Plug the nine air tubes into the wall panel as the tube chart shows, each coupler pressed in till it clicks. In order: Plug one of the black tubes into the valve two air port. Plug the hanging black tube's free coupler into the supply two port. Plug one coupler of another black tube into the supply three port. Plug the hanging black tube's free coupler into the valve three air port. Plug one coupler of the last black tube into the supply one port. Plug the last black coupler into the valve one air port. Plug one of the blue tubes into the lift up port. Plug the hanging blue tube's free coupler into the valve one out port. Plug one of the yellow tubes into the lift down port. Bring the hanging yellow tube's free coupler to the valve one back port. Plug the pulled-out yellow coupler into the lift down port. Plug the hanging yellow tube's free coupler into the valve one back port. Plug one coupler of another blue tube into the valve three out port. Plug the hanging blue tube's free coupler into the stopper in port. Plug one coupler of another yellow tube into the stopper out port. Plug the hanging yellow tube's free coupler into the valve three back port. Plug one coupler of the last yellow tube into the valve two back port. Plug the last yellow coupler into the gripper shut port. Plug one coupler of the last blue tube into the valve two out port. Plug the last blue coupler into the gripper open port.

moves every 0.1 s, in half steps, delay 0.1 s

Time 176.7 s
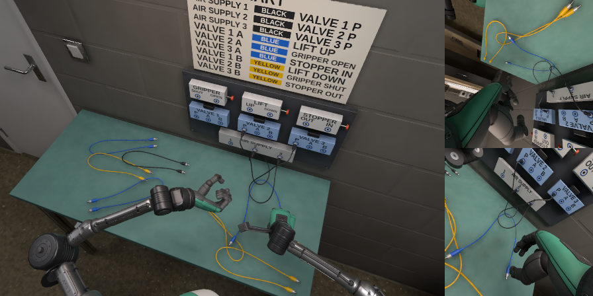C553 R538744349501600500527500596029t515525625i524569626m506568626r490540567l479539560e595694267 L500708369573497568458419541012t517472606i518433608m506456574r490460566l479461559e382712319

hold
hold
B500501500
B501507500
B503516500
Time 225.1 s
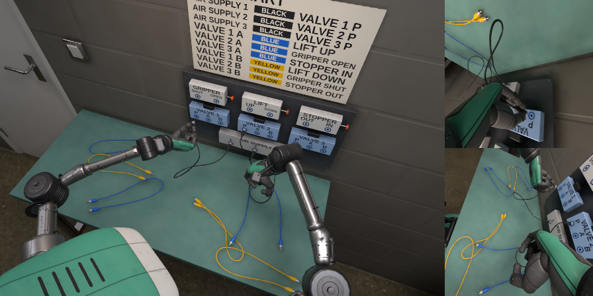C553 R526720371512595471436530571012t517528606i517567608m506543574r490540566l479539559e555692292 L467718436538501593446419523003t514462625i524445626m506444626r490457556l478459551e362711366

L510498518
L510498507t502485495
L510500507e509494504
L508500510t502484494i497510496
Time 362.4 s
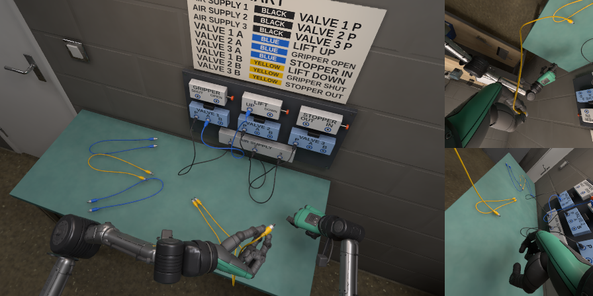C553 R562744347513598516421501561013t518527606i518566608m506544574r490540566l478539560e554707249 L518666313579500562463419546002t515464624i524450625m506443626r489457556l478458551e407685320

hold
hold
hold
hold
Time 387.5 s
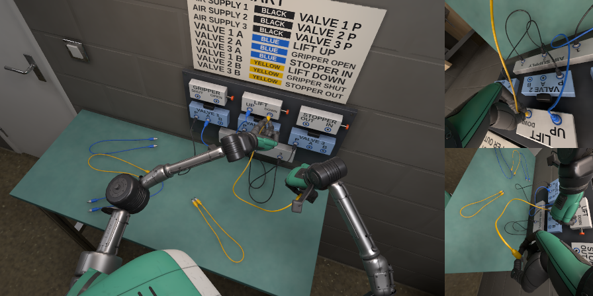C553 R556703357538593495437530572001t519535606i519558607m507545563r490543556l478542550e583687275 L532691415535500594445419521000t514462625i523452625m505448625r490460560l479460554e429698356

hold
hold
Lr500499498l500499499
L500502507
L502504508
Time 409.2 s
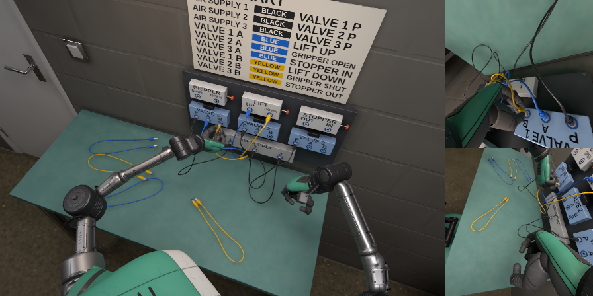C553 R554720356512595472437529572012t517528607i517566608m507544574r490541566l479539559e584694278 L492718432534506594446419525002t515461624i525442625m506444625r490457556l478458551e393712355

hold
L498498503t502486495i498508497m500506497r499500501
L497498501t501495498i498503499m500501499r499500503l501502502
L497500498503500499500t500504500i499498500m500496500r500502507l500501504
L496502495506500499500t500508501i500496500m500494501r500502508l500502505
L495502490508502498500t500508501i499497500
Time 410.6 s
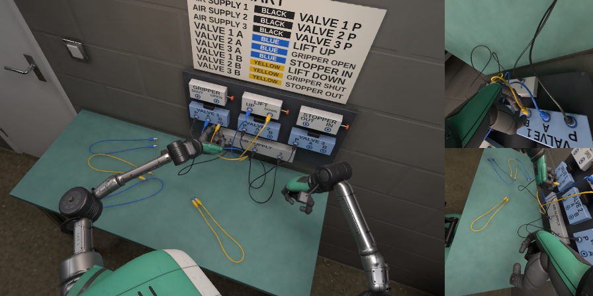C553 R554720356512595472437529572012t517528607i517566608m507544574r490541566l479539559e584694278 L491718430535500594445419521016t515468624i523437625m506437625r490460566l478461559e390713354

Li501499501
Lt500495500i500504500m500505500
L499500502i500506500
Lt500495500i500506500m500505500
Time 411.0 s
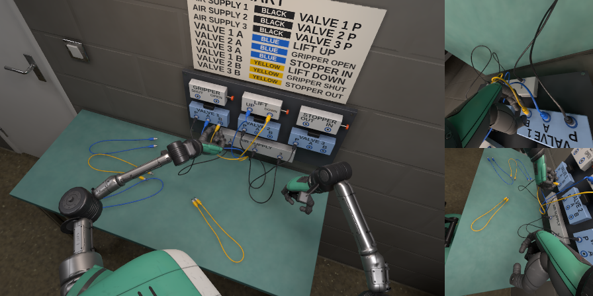C553 R554720356512595472437529572012t517528607i517566608m507544574r490541566l479539559e584694278 L491718430535500594445419521014t515467624i524438626m506438625r490460566l478461560e390713354

Lt500495500i500499500m500505500
Lt500495500i500498500m500505500
Lt500495500m500505500
Lt500494500m500505500
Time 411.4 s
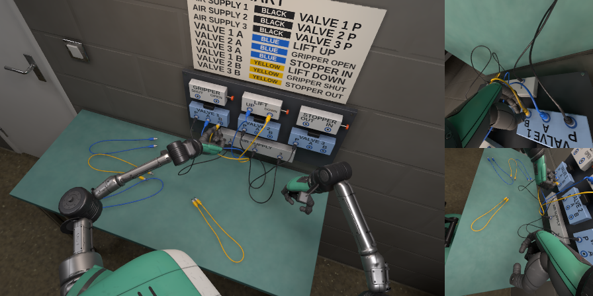C553 R554720356512595472437529572012t517528607i517566608m507544574r490541566l479539559e584694278 L491718430535500594445419521003t515461625i524440626m506445625r490460566l478461560e390713354

Lt500500499m500505500
L501498503m500506500
L503500507t500494498i499505499m500503498r500500499
Lt500490497i499506498m499502497r500500497l501500498
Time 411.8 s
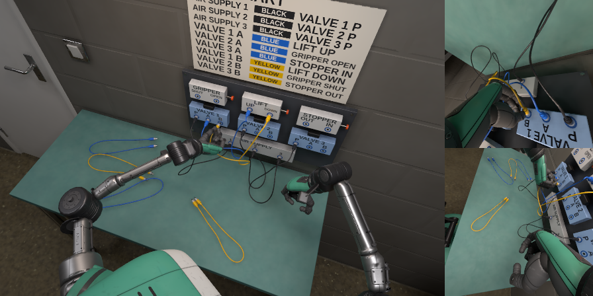C553 R554720356512595472437529572012t517528607i517566608m507544574r490541566l479539559e584694278 L491718431535500594445419521000t515460625i524439626m507450626r490460566l478461560e390713354

hold
Lt501490497i499506498m499503498r500500497l501500497
Lt501492498i499505499m500503499r500500497
Lt501491498l500500498
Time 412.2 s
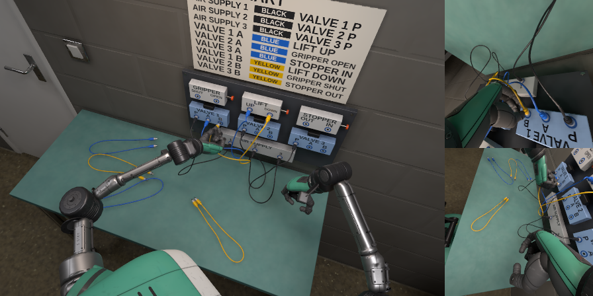C553 R554720356512595472437529572012t517528607i517566608m507544574r490541566l479539559e584694278 L491718431535500594445419521000t514458624i524441625m506450625r490460563l479461557e390713354

L501496503t501490497i499506498m500504498r500500497l500500498
L499494504t502489496l500500498
L502494508t502488495i498507497m500505497r500499497l500499498
L504496512t502487495m500506497l500499498
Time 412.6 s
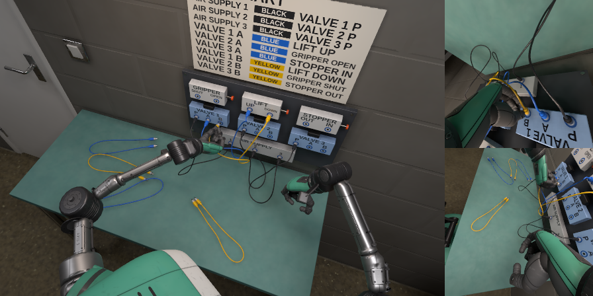C553 R554720356512595472437529572012t517528607i517566608m507544574r490541566l479539559e584694278 L491718431535501594445419521000t515457625i524441626m506450625r490460560l479461555e391713354

L505500510t500491496i499503499m499506497r500499498
L505500508t500491496i500503499m499506497r500499498l500499498
L501498506t500491497
L501498503r500499499l500499499
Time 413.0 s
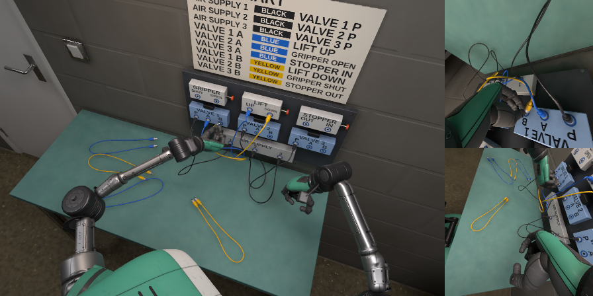C553 R554720356512595472437529572012t517528607i517566608m507544574r490541566l479539559e584694278 L492718433535500594445419521000t516454623i523445624m506449625r490459557l478459552e392713355

Lt500490496r500499499
L500500500t500489496i499503499m499506497
hold
hold
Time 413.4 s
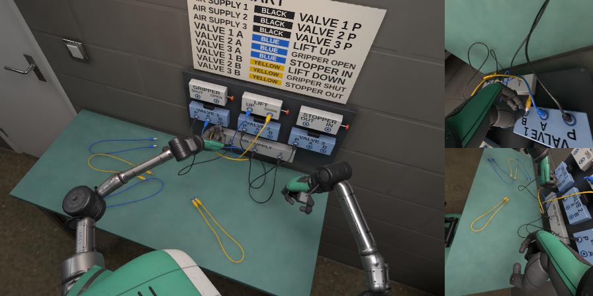C553 R554720356512595472437529572012t517528607i517566608m507544574r490541566l479539559e584694278 L492718434535500594445419521000t516454624i524445624m506449625r490458556l478458551e393713355

Lr499499500
hold
hold
hold
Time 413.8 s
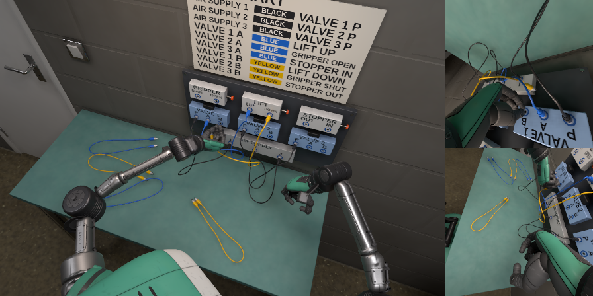C553 R554720356512595472437529572012t517528607i517566608m507544574r490541566l479539559e584694278 L492718434535500594445419521000t516454624i523445624m505449625r490457556l478458551e393713355

hold
hold
hold
hold
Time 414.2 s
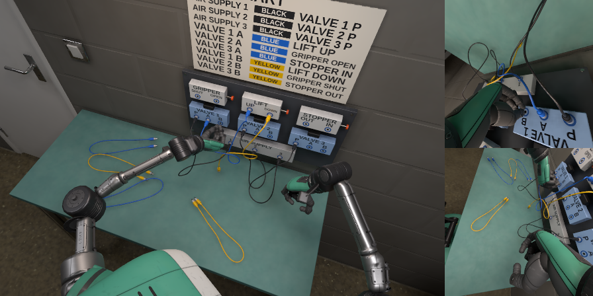C553 R554720356512595472437529572012t517528607i517566608m507544574r490541566l479539559e584694278 L492718434535500594445419521000t516454624i523445624m505449625r489457556l478458551e393713355

hold
hold
hold
hold
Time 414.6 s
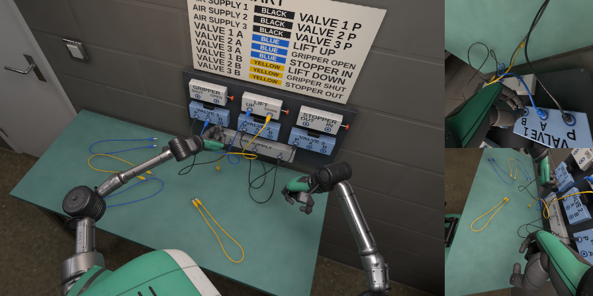C553 R554720356512595472437529572012t517528607i517566608m507544574r490541566l479539559e584694278 L492718434535500594445419521000t516454624i523445624m505449625r489457556l478458551e393713355

hold
hold
hold
hold
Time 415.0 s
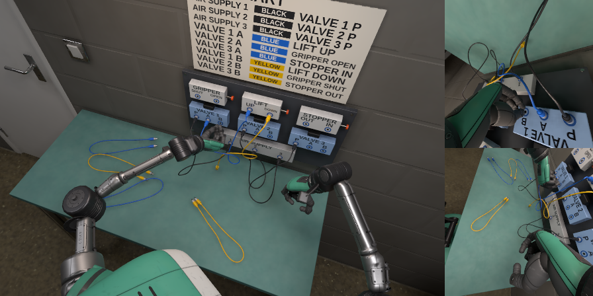C553 R554720356512595472437529572012t517528607i517566608m507544574r490541566l479539559e584694278 L492718434535500594445419521000t516454624i523445624m505449625r489457556l478458551e393713355

hold
hold
hold
hold
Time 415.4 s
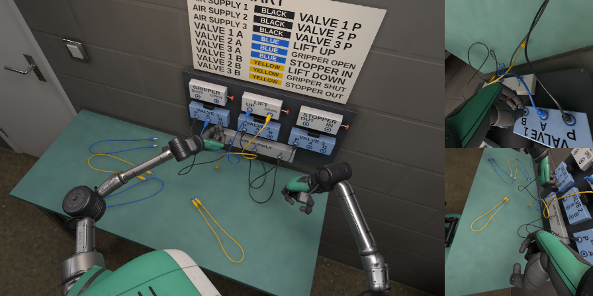C553 R554720356512595472437529572012t517528607i517566608m507544574r490541566l479539559e584694278 L492718434535500594445419521000t516454624i523445624m505449625r489457556l478458551e393713355

L498498496t501491496m500506497
L495498490t500498498i500499500m500501498r500501501l501501501
L490500475t499511500i500492501m501490500r501502506l501502505
L486500460t499520501i501488501m501486500r500501506l500501505
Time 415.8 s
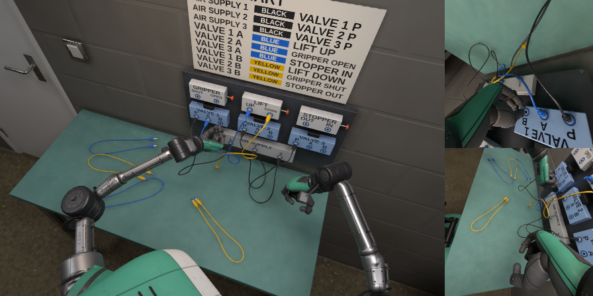C553 R554720356512595472437529572012t517528607i517566608m507544574r490541566l479539559e584694278 L491718432535500594445419521000t516455623i523444624m506448625r490458557l478459552e392713355

L481498442t499519501i500489501r500501504l500501504
L472498429499502502500t500512501m500490501r500500502e451494480
L458494429492510505500r500500502l500500502e439484472
L443492434483520508500m500497500r500500502
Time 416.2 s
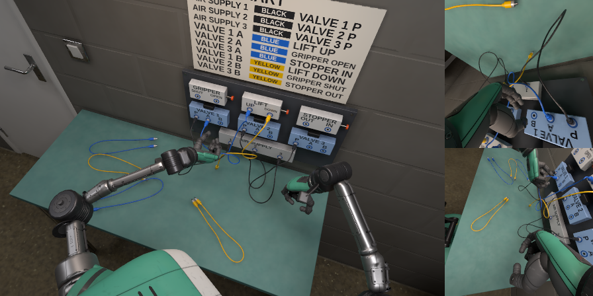C553 R554720356512595472437529572012t517528607i517566608m507544574r490541566l479539559e584694278 L486718419536501593446419522026t515474624i523432625m506433625r490459563l478461557e384713352

L433488435478524512500r500500502l501500502
L429488432477526514500
L432490432476528515500r500501501
L434490436474528514500r500501501
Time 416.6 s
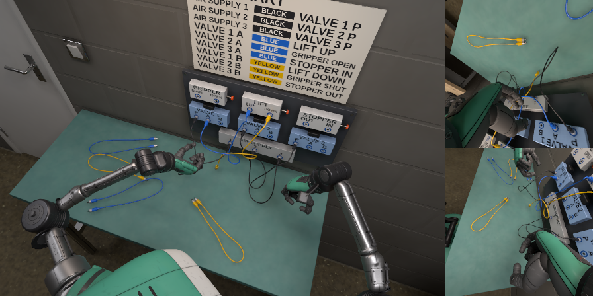C553 R554720356512595472437529572012t517528607i517566608m507544574r490541566l479539559e584695278 L472716405551519584459420543028t515475625i523431625m506432625r490459565l479461559e369709343

L447492449479522510500
L462492463486516507500
L478496479492510505500
L489498491496504502500
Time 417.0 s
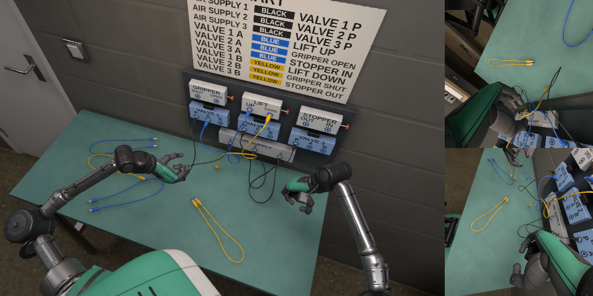C553 R554720356512595472437529572012t517528607i517566608m507544574r490541566l479539559e584695278 L462716394560533573472423558028t515475625i523431625m506432625r490460566l479461559e361708336

hold
L498498499
hold
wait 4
R526496486 L533496497500496493500t500503500i500497500m500497500
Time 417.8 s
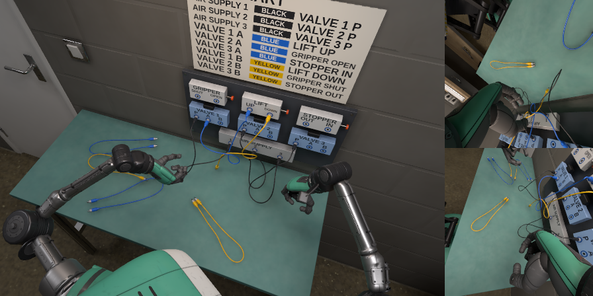C553 R554720356512595472437529572012t517528607i517566608m507544574r490541566l479539559e584694278 L461716394561534572473424559028t515475625i523431625m506432625r490460566l479461559e361707335

R555490471 L567492493503488485500
R577488459 L594490492504482479500m500497500e536502536
R586486453 L606488491506480476500e549498542
R588484453 L612486489506480473500
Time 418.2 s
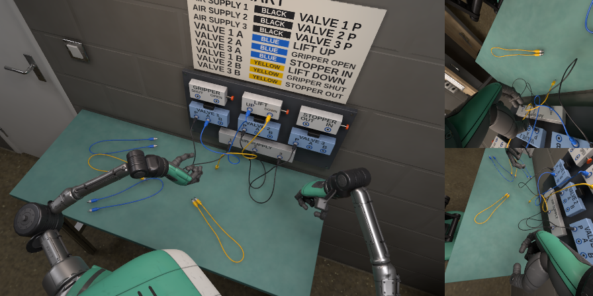C553 R566719350512595472437529572012t517528607i517566608m507544574r490541566l479539559e586695272 L476714393557526578459427554034t515478625i523429626m506428625r490460566l479461559e366708340

R586484456 L612488489506480473500
R573488462 L611490491506480473500
R555490471 L609488497506480473500
R529494485 L602492519506480473500
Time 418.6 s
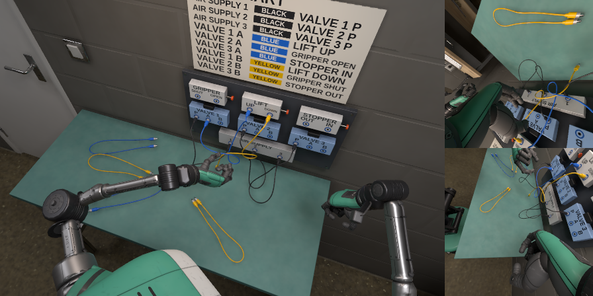C553 R582716341512595472438529572012t517528607i517566608m507544574r490541566l479539559e589696264 L497711392549514586440434545034t515478625i523428626m506428625r490460566l479461559e381709351

L591496543506480473500
L566500548505482477500
L540502541504488483500
R498498499 L521502526504494491500
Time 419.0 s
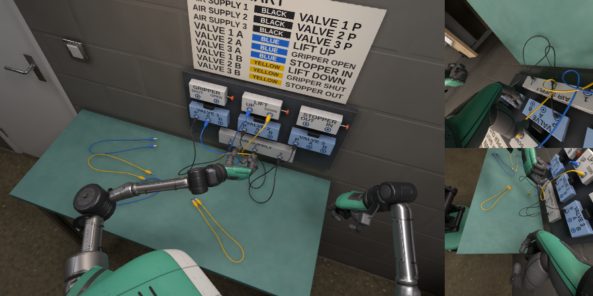C553 R586715340512595472437529572012t517528607i517566608m507544574r490541566l479539559e589697263 L516710400537503593422446532034t515478625i523428626m506428625r490460566l479461559e400714357

L508500513
L504500505501498498500
hold
hold
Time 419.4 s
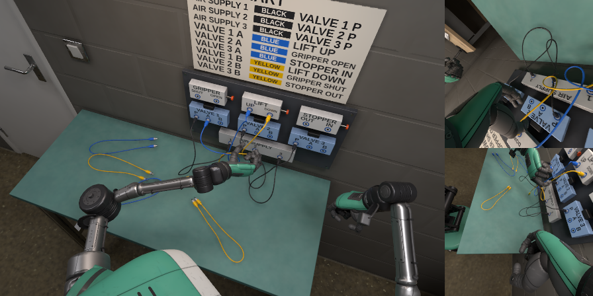C553 R585715339512595472437529572012t517528607i517566608m507544574r490541566l479539559e589696263 L518710403535501594420448530034t515478625i523428626m506428625r490460566l479461559e403715357

hold
L498498499
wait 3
L505500515
L509500530e509490504
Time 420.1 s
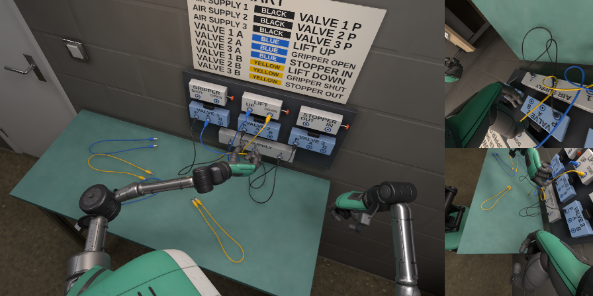C553 R586715339512595472438529572012t517528607i517566608m507544574r490541566l479539559e589696263 L518710403535501594420448530034t515478625i523428626m506428625r490460566l479461559e403715357

Re501494498 L514498540
L515498543
L514498538
L510500528
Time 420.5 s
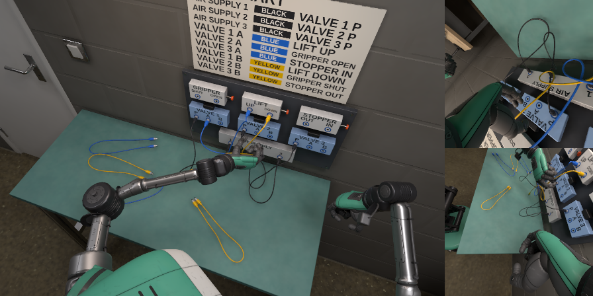C553 R585715339512595472437529572012t517528607i517566608m507544574r490541566l479539559e589696263 L521709411535501594420448530034t515478625i523428626m506428625r490460566l479461559e407714358

L506498513
L499500504
hold
hold
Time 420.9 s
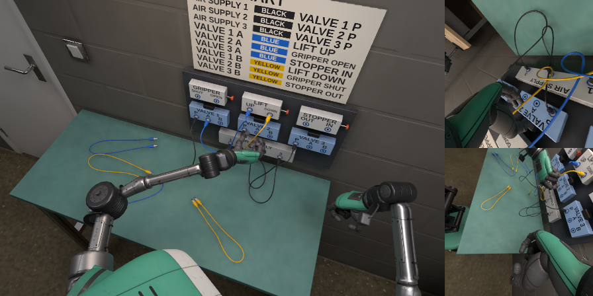C553 R586715339512595472437529572012t517528607i517566608m507544574r490541566l479539559e589696263 L523709414535501594420448530034t515478625i523428626m506428625r490460566l479461559e409713358

Lt500496500i500503500m500503500
Lt500494500i500505500m500505500
Lt500494500i500505500m500505500
Lt500495500i500505500m500505500
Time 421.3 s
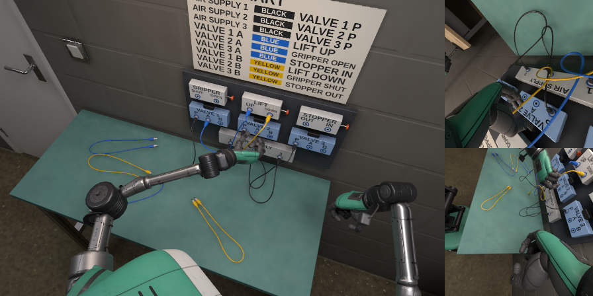C553 R586715339512595472437529572012t517528607i517566608m507544574r490541566l479539559e589696263 L523710415535501594420448530026t515474625i523432626m506432625r490460566l479461559e409713358

Lt500495500i500505500m500505500
Lt500496500i500506500m500505500
Lt500495500i500506500m500505500
Lt500495500i500506500m500505500
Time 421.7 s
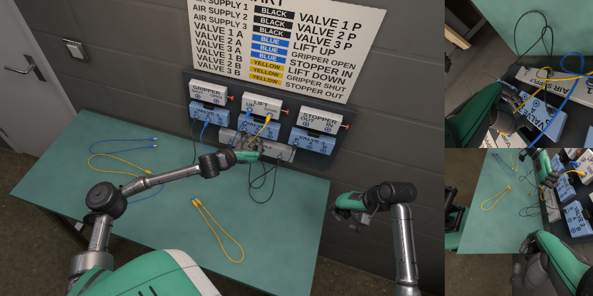C553 R586715339512595472437529572012t517528607i517566608m507544574r490541566l479539559e589696263 L522710415535501594420448530015t515468625i523439626m506438625r490460566l479461559e409713358

Lt500495500i500506500m500505500
Lt500495500i500506500m500505500
Lt500495500i500506500m500505500
Lt500495500m500505500
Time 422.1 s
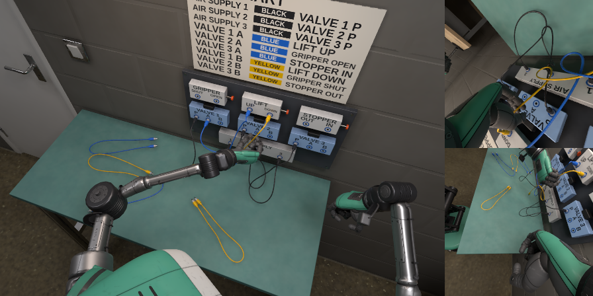C553 R586715339512595472437529572012t517528607i517566608m507544574r490541566l479539559e589696263 L522710415535501594420448530002t515462625i524446626m506444625r490460566l479461559e409713358

Lt500498499i500503499m500501499
Lt500493498i499504499m500503499r500500499
Lt501489496i499506498m499505498r500500497l500500497
Lt501487495i498507497m499506497
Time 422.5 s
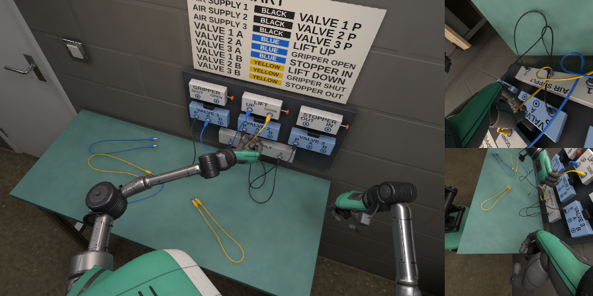C553 R586715339512595472437529572012t517528607i517566608m507544574r490541566l479539559e589696263 L522710415535501594420448530000t515458624i524449626m506448625r490460565l479461559e409713358

Li498508497r500500497
L501498496r500500497l501499498
L499494483497502501500m500504498l501499498
L497490467493502503500r500500497l501499498
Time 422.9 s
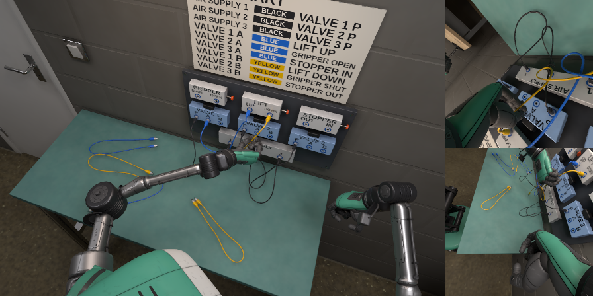C553 R586715339512595472437529572012t517528607i517566608m507544574r490541566l479539559e589696263 L523709414535501594420448530000t515456623i524450626m506449624r490460561l479460556e409713358

L495488453490502505500l500500498
L496486445487502506500r500499497l500500498
L495484442487502506500l500500498
L495486442487502506500l500499498
